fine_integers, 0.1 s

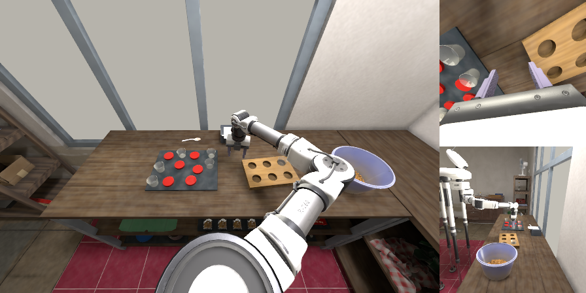R 769 -97 868, -1 -1 -100, -19 -98 1, 65. Base. Head -1 45. Camera 251 -1 1453, 70 -1 -71, -1 -100 0
76917,-9732,86816,31206,-2965,-91,6542,0,0,0,-136,7889

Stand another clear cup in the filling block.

76807,-4046,86170,31362,-2012,-86,6542,-21,15,0,-138,7885
